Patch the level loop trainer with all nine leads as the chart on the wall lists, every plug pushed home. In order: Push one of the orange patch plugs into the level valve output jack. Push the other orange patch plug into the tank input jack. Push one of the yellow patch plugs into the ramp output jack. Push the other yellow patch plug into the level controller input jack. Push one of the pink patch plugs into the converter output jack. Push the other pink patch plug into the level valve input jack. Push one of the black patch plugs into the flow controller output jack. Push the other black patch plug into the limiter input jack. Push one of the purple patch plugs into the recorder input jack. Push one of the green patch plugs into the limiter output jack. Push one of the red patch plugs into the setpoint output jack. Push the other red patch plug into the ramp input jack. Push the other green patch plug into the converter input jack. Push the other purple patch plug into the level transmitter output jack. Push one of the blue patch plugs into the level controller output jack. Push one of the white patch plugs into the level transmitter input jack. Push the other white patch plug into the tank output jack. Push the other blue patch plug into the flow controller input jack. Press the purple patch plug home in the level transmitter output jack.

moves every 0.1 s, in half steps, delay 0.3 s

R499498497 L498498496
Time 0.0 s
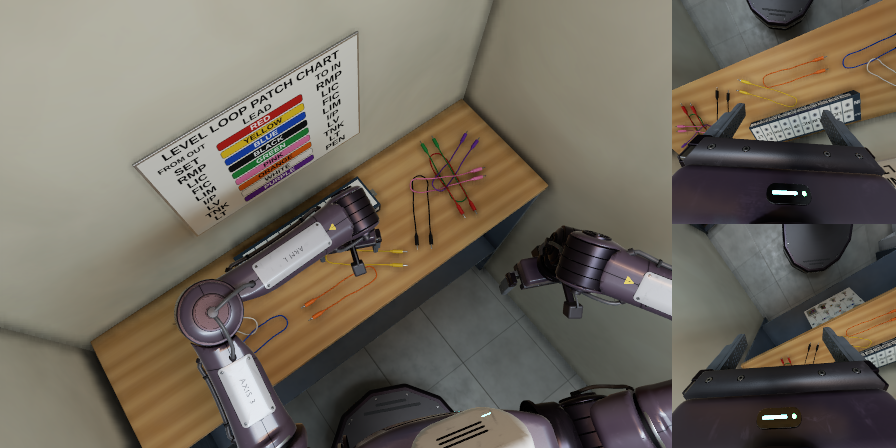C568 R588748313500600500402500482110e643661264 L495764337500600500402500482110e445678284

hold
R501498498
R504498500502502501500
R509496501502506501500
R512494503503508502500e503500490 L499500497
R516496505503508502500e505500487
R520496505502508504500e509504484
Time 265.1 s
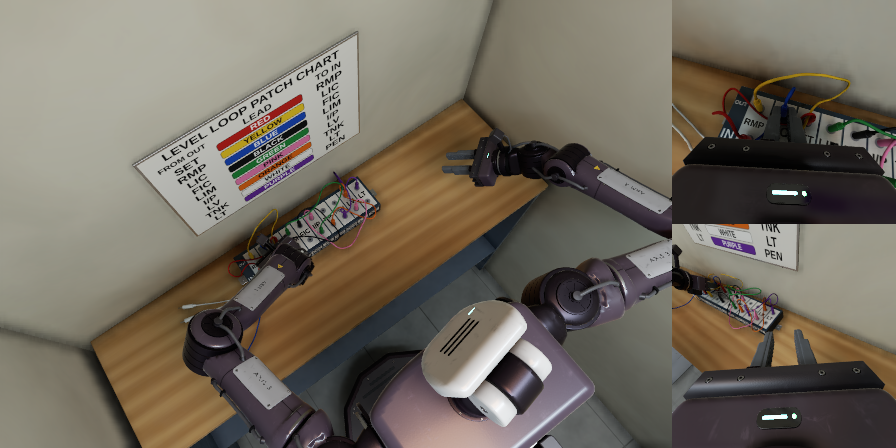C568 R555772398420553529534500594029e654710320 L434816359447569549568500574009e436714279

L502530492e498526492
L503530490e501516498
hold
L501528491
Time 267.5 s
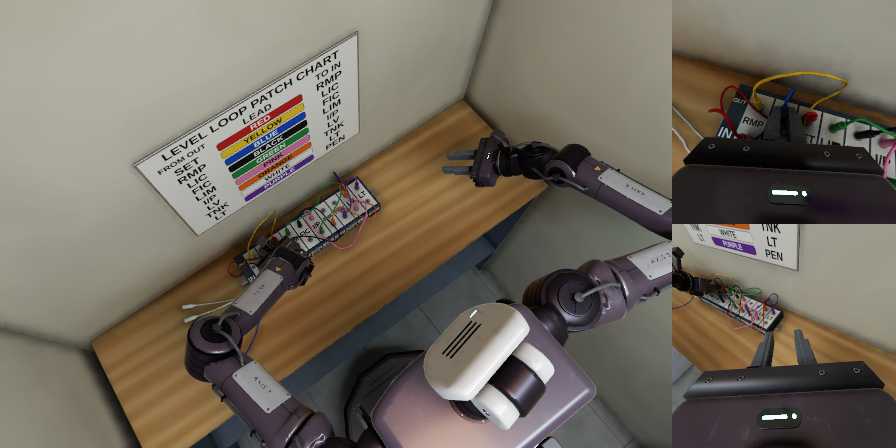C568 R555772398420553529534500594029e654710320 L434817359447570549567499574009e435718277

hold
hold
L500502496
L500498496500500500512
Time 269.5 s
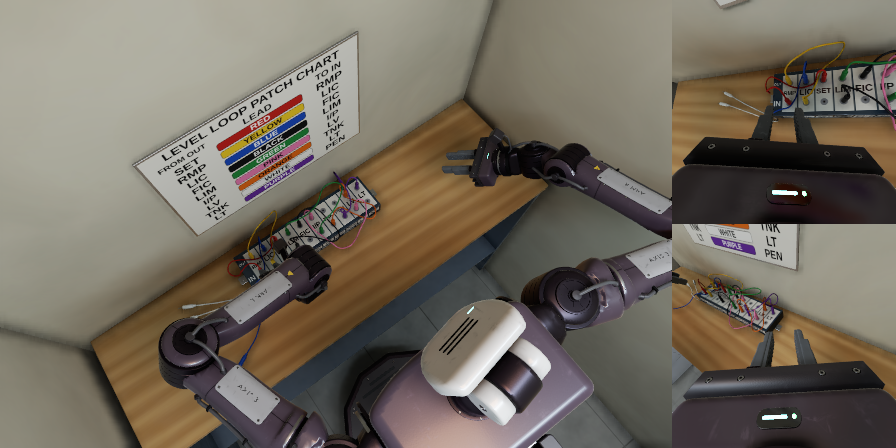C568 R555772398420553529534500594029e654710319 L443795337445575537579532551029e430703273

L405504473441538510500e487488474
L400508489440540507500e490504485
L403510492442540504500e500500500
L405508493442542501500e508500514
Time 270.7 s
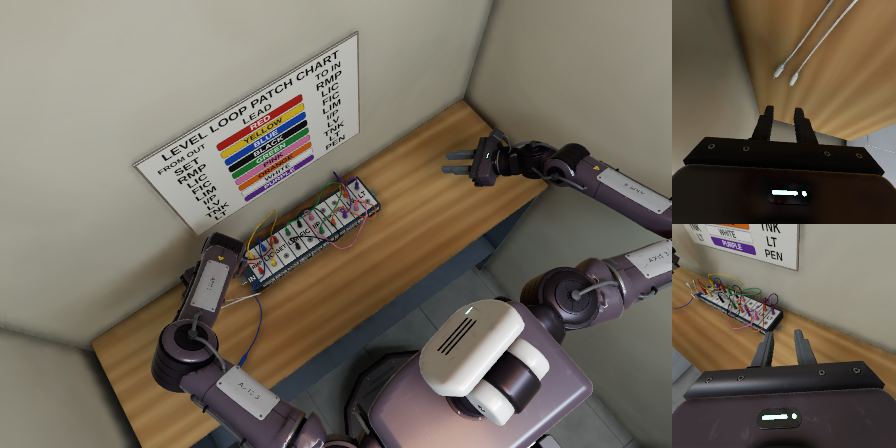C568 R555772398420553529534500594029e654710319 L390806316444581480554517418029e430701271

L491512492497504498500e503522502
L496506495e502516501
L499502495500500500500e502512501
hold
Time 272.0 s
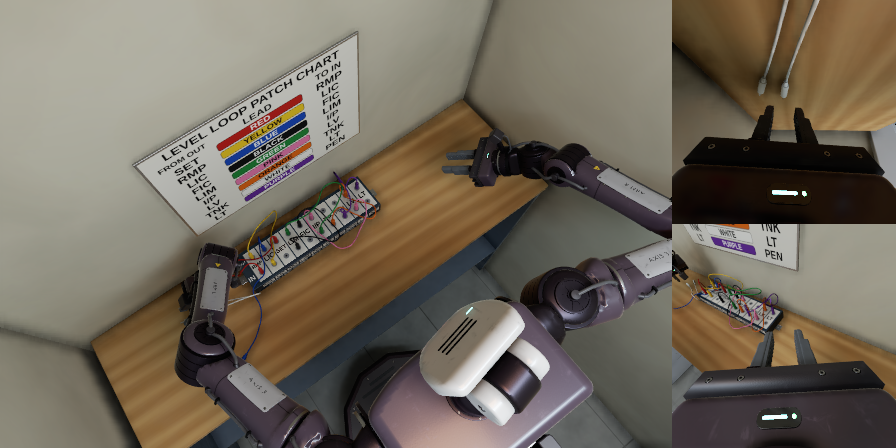C568 R555772398420553529534500594029e654710319 L384821312444579475540500408029e433717275

L502512497
L500504496
hold
L500504496501500498478
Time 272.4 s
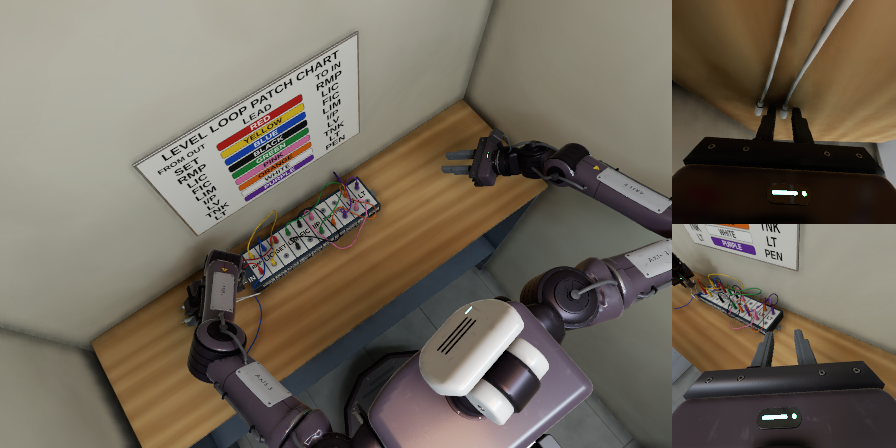C568 R555772398420553529534500594029e654710319 L384829313443579476539500408022e436724276

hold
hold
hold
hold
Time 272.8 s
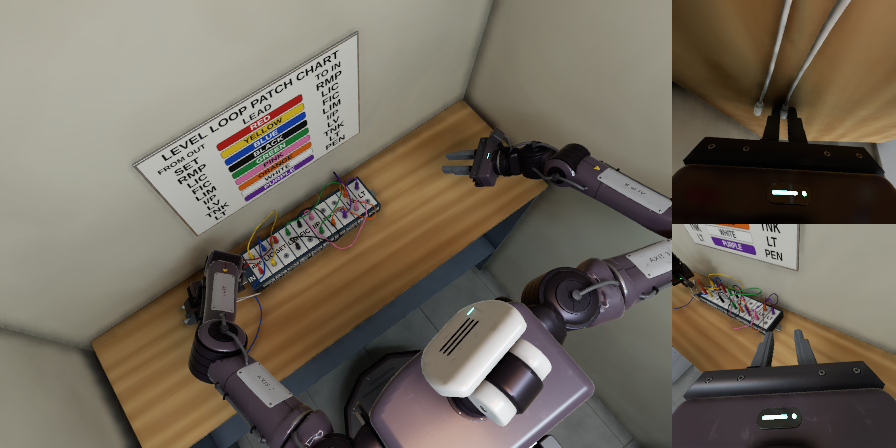C568 R555772398420553529534500594029e654710319 L384829312443579476539500408010e436724276

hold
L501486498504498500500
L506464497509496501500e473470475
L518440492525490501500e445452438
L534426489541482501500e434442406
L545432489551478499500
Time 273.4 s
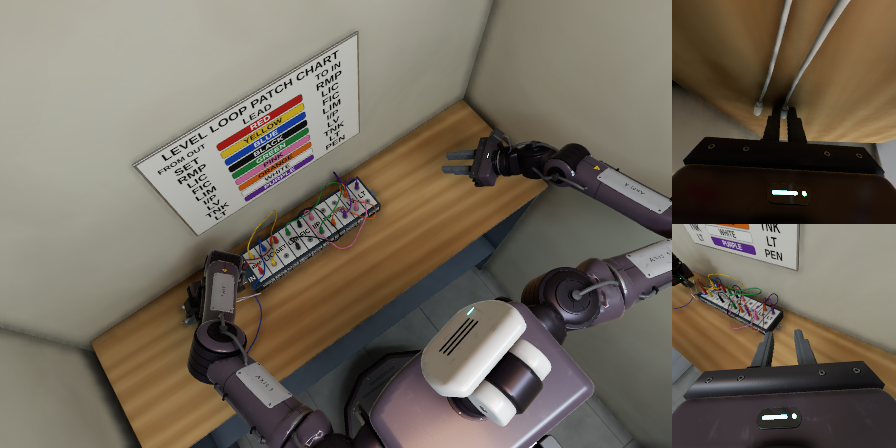C568 R555772398420553529534500594029e654710320 L384828312443579476540501408009e435723276

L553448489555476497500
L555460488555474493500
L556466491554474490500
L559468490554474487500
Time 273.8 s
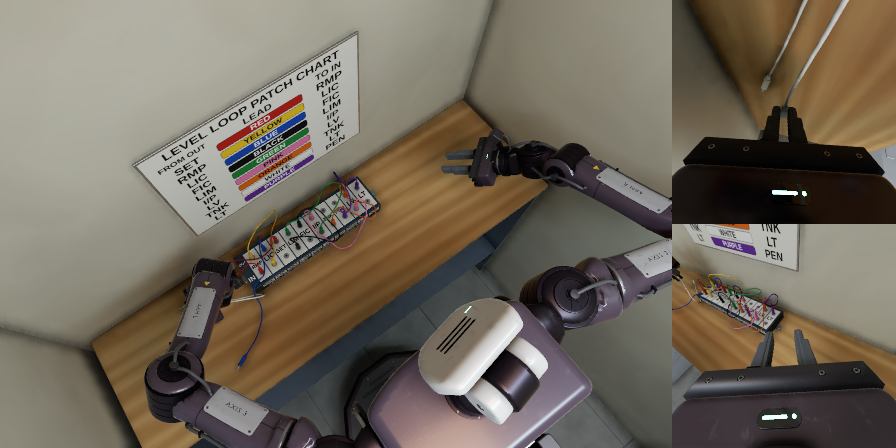C568 R555772398420553529534500594029e654710319 L390815311445583492550525417011e422711257

L559468490553474484500
L559468490553476480500
L562472489551476476500
L561472494550476473500
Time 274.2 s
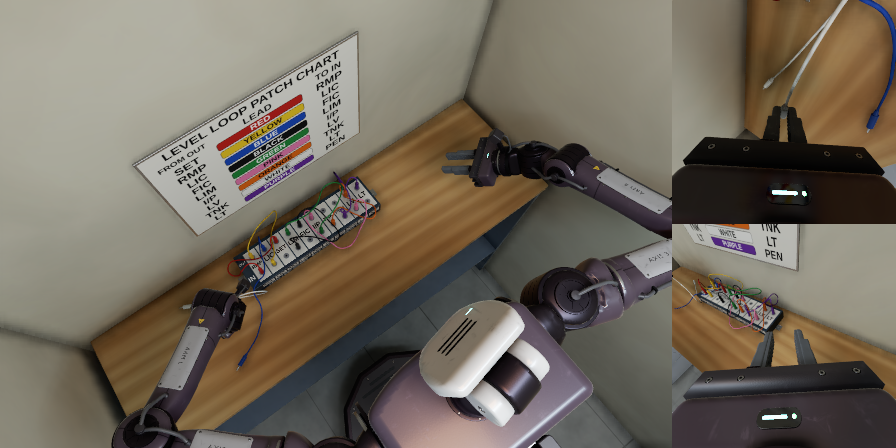C568 R555772398420553529534500594029e654710320 L403807309450585517567550445009e417708235

L563476499548478472500
L566480506548478470500
L570484510547478467500
L572486519544480463500
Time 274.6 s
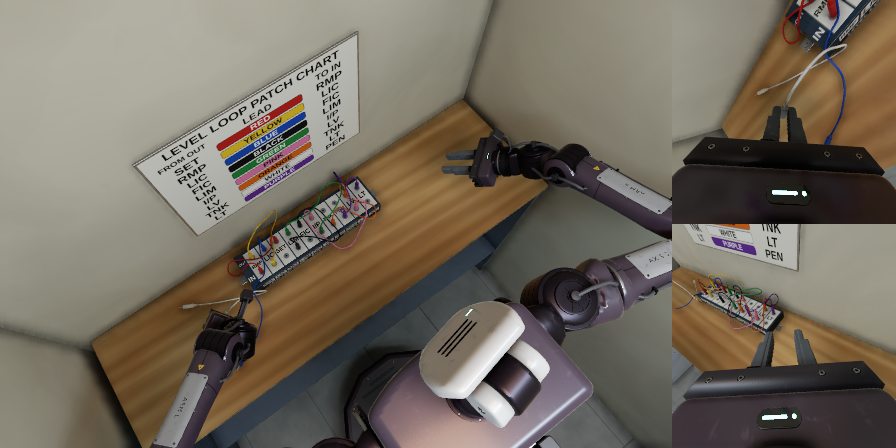C568 R555772398420553529534500594029e654710320 L415801308458582538582552476009e418709214

L578490524544482461500
L593492531540486463500
L605494538533488466500e486530548
L613496540522492478500e480536583
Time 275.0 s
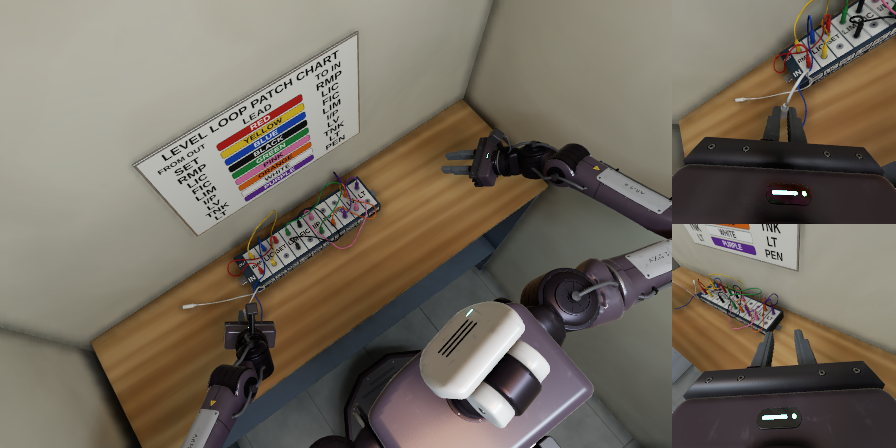C568 R555772398420553529534500594029e654710320 L432796310471573562595530510009e422711202

L617496542510496490500
L618498543
L617500545503500499500
L613500549e523560636
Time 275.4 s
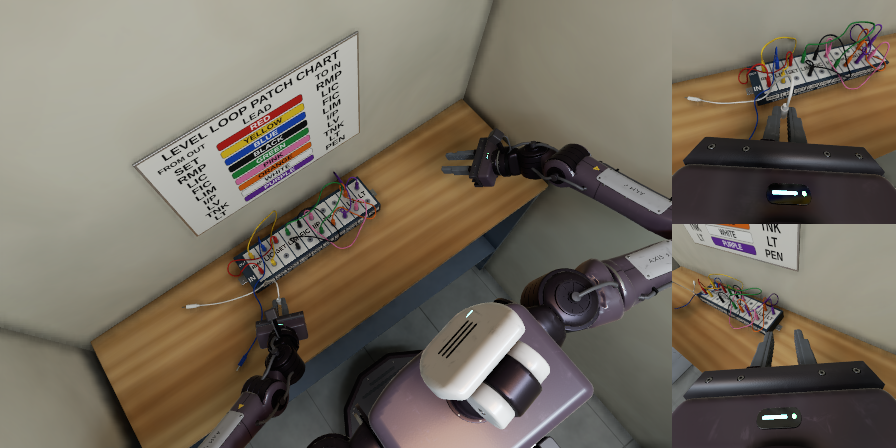C568 R555772398420553529534500594029e654710320 L454795318481562576597502523009e420717212

L609500556e538554630
L606500564e551554615
L604502567e562560593
L602502568e572564576
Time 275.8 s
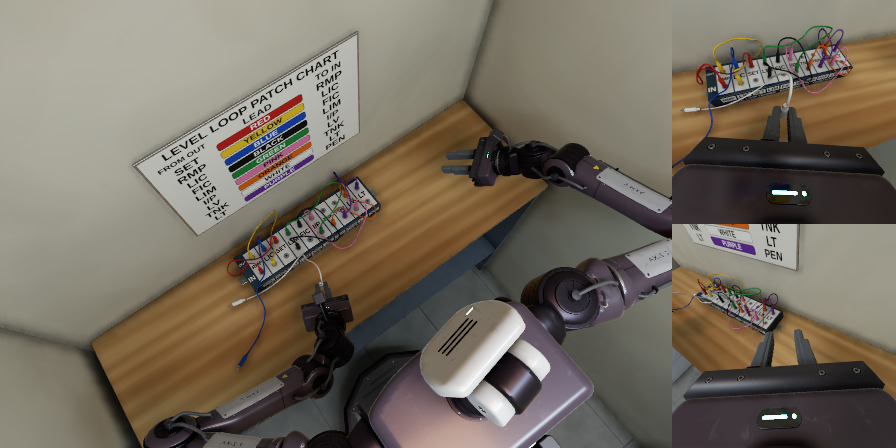C568 R555772398420553529534500594029e654710320 L479795328481561577597500524009e422730239

L602502568e582564566
L601502570e590558561
L601502570
L599502569
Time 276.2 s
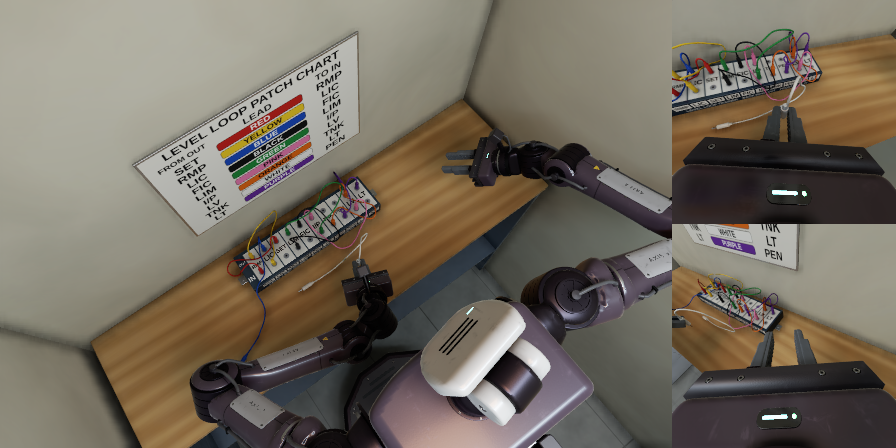C568 R555772398420553529534500594029e654710320 L503796343481561577597501524009e435743262

L592500569
L559494569
L515486562
L450480538
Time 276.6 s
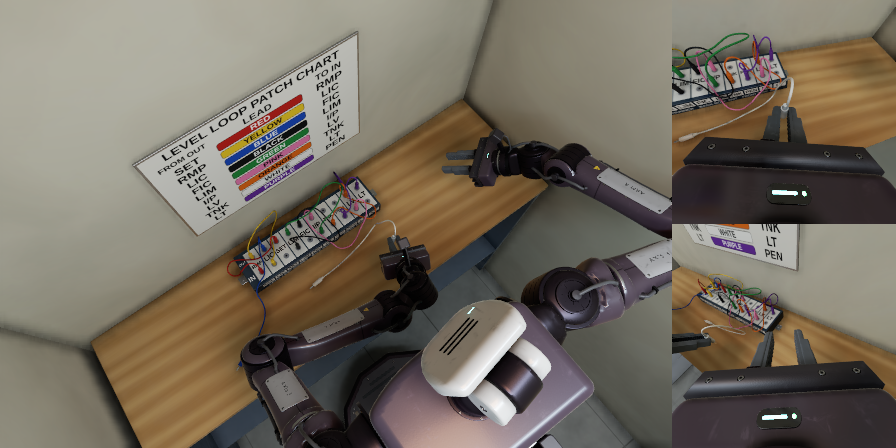C568 R555772398420553529534500594029e654710320 L525797359481561577597500524009e456753276

L399480518
L388490530
L407506553e491516472
L441518565
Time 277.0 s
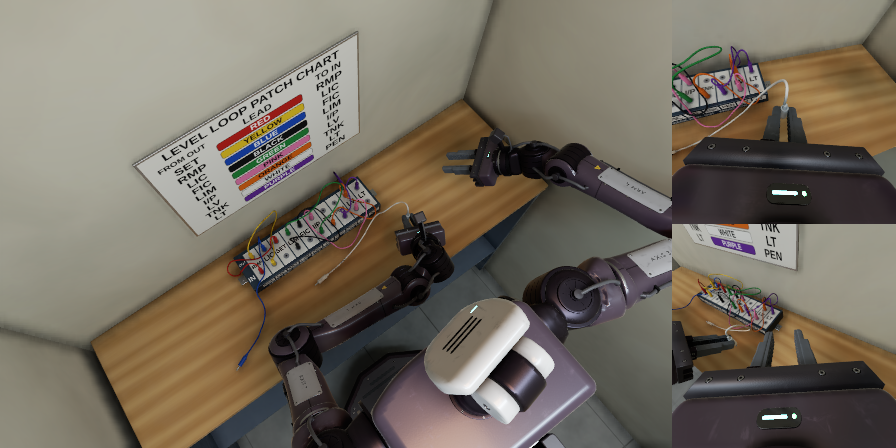C568 R555772398420553529534500594029e654710320 L532795371481562576597500524009e465756278

L472520565
L488514549
L493508528
L494502510
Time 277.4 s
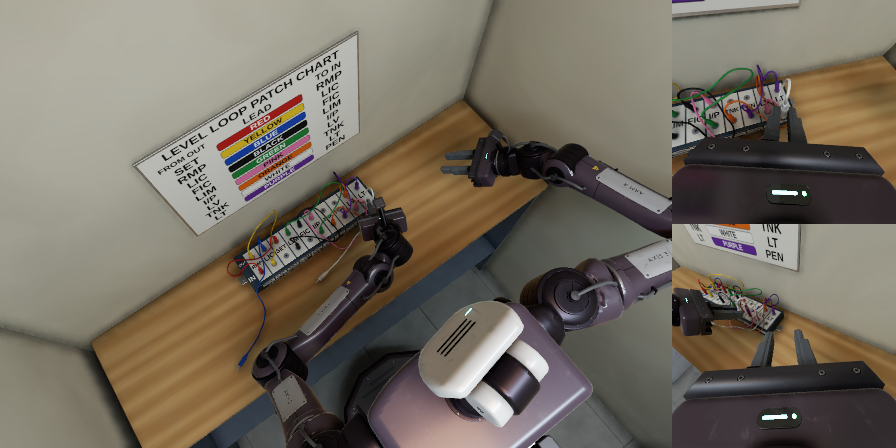C568 R554772398420553529534500594029e654710320 L509796382482562577597500524009e460759272

L496500502
hold
hold
hold
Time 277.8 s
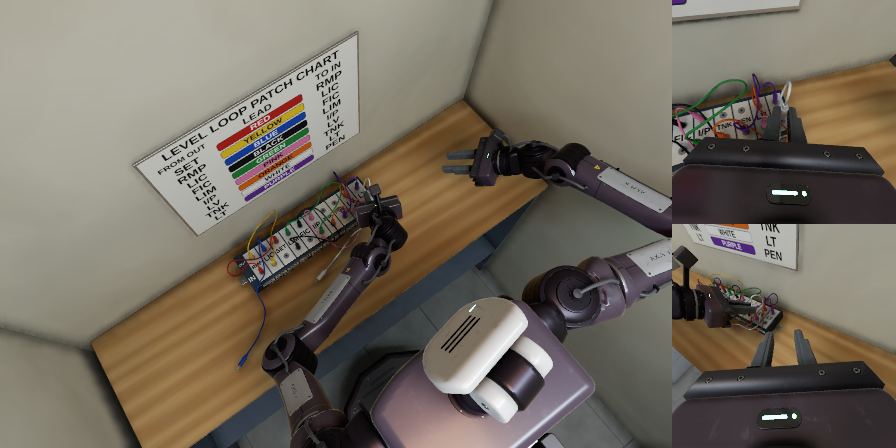C568 R555772398420553529534500594029e654710320 L508798391481561577597500523009e464758275

hold
hold
L500496496
hold
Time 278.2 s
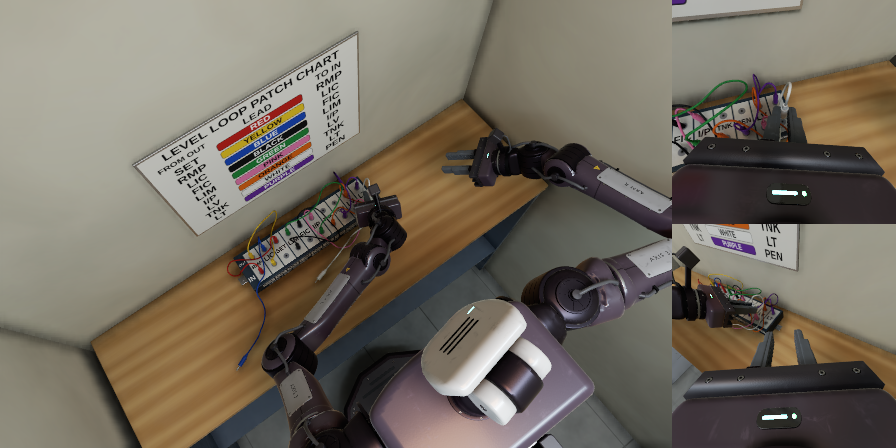C568 R555772398420553529534500594029e654710320 L507799391481561577597500523009e464758275

hold
hold
hold
hold
hold
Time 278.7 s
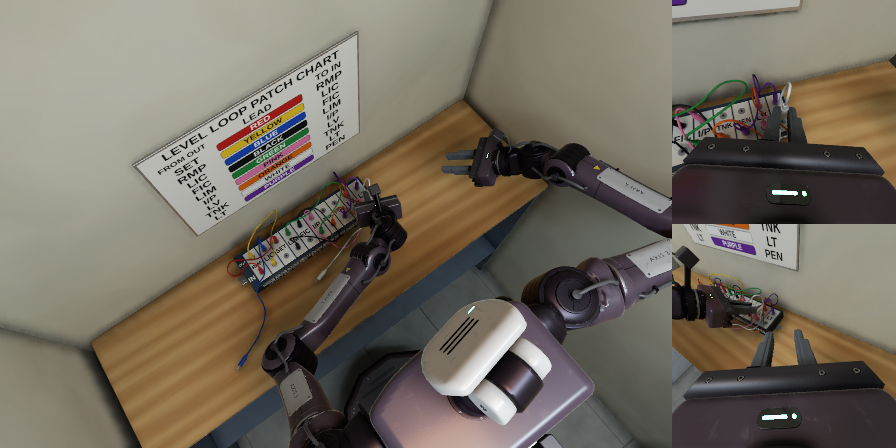C568 R555772398420553529534500594029e654710320 L508798391481561577597500523009e464758275

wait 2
L496518507
L495538516498500499500
L495546520
L496544519
L500538516
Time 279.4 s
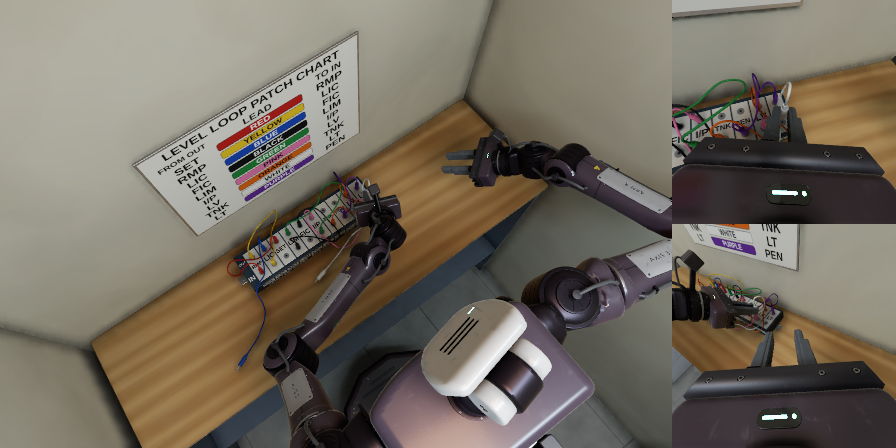C568 R555772398420553529534500594029e654710320 L507802392481561577597500524009e465758276

L501528510
L502518497
L499508486
L497502482
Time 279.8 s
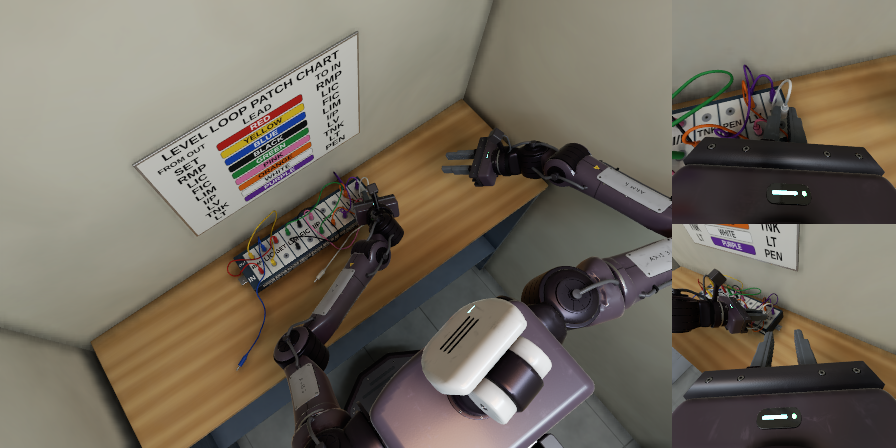C568 R555772398420553529534500594029e654710320 L507810397482562576597500523009e470758279

L497498482
L497498482
L497498485
L497498489
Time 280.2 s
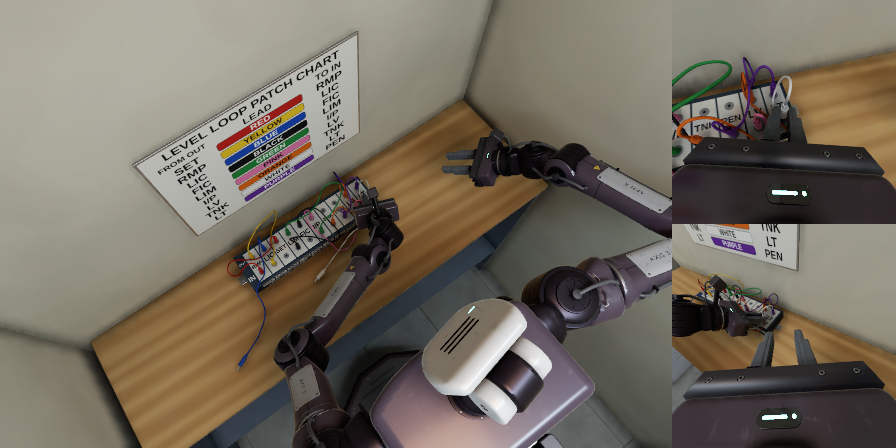C568 R555772398420553529534500594029e654710320 L507813395482562576597500523009e470758278

L499496495
L501494503
L502492508
L502494508
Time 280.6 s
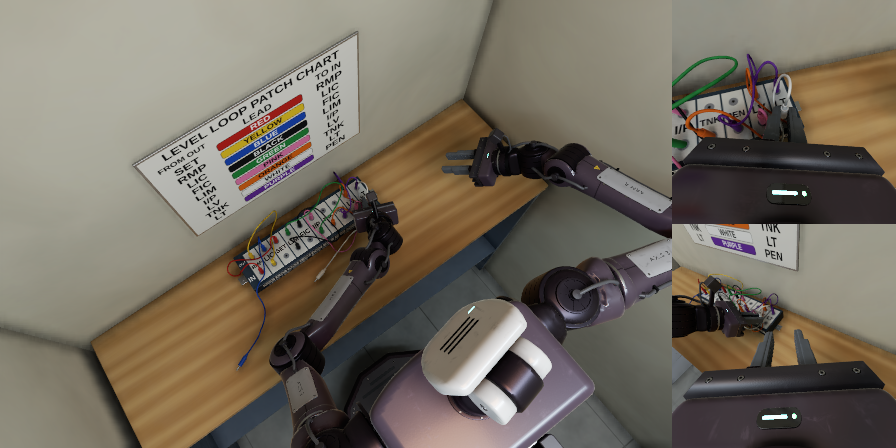C568 R555772398420553529534500594029e654710320 L506813393482562576597500523009e468759276

L500498504
L499502502
L499504497
L500508496
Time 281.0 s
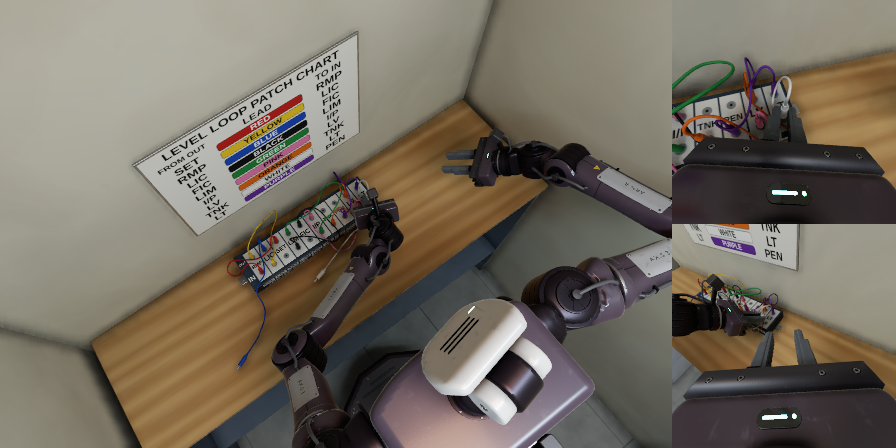C568 R555772398420553529534500594029e654710320 L507812394482562576597500523009e469758277

L499510497
L499514497
L499518495
L497516494
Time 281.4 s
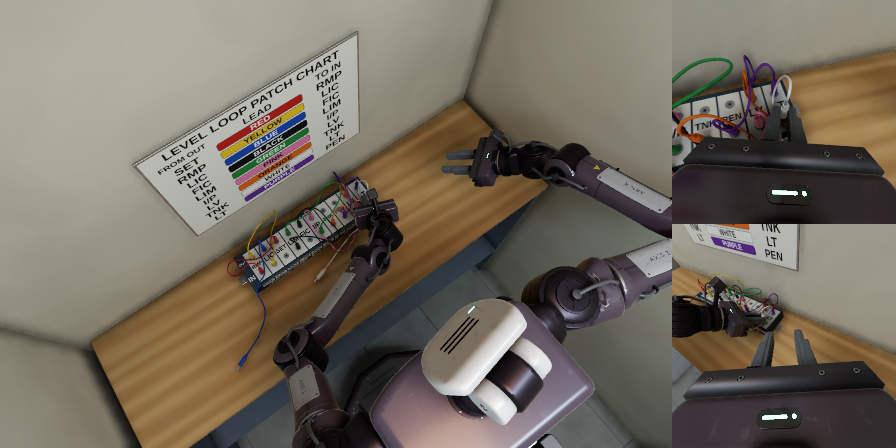C568 R555772398420553529534500594029e654710320 L507814395482562576597500523009e470758278

hold
hold
L497516494
L497524494e514508496
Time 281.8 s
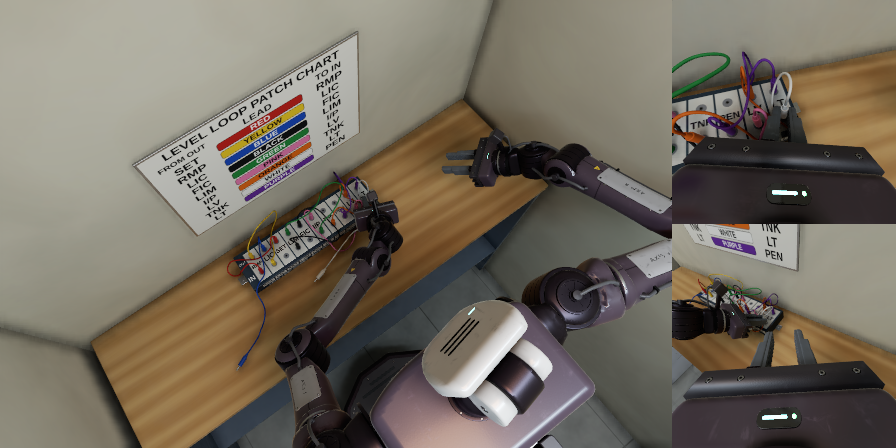C568 R555772398420553529534500594029e654709320 L507816395482561577597500523009e471759278

L497528494
L497532494
L496532491
hold
L497524494
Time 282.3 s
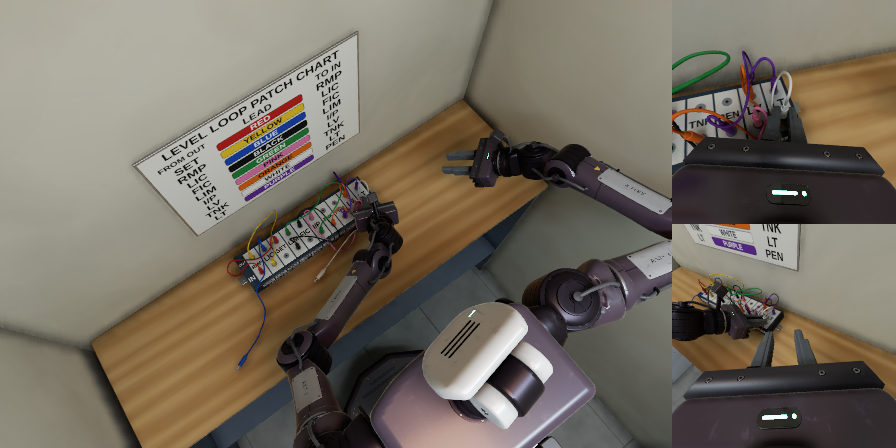C568 R555772397420553529534500594029e654710320 L507816395482560578597499524009e471759278

L496522495
L498514496
L498506496
L498504496
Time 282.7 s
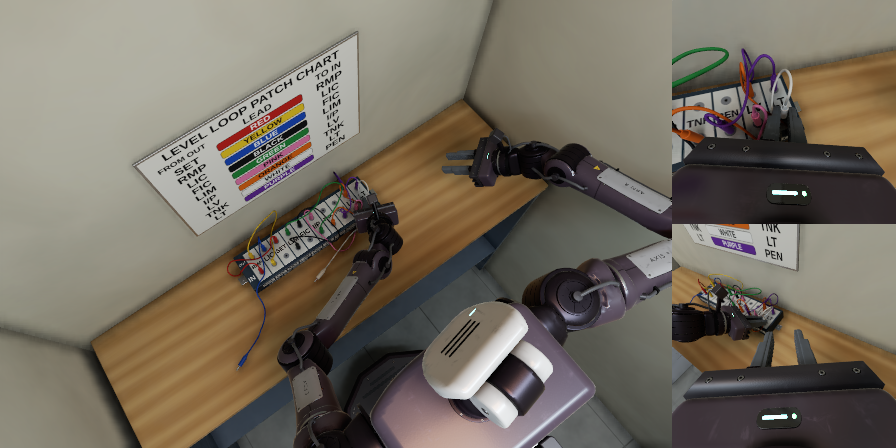C568 R555772398420553529534500594029e654710320 L507817395481560578597499524009e472759278

hold
hold
hold
R487498490495502501500 L498500496
